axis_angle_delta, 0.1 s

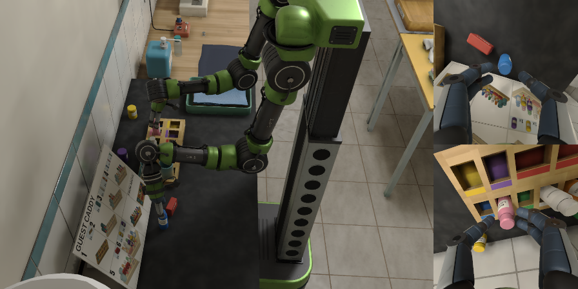R 531 -107 101, 17 3 -99, 13 99 5, 36, tips 0 -27 145, 12 26 147, -12 26 146. L 448 340 125, -9 -2 -100, -25 97 0, 43, tips 0 31 145, 12 -29 147, -12 -29 146. Base. Camera 234 1195 1416, 2 -67 -74, -100 -5 2

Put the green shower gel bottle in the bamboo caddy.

right position: -0.1 -0.1 0.7; rotation: -0.06 0.12 -0.99 0.5; thumb: 0.0 0.0 0.0; index: 0.0 0.0 0.0; middle: 0.0 0.1 0.0
left position: 0.0 0.0 0.0; gripper: 4.3; thumb: 0.0 -0.1 0.0; index: 0.0 0.0 0.0; middle: 0.0 0.0 0.0
base: 0.0 0.0 0.0
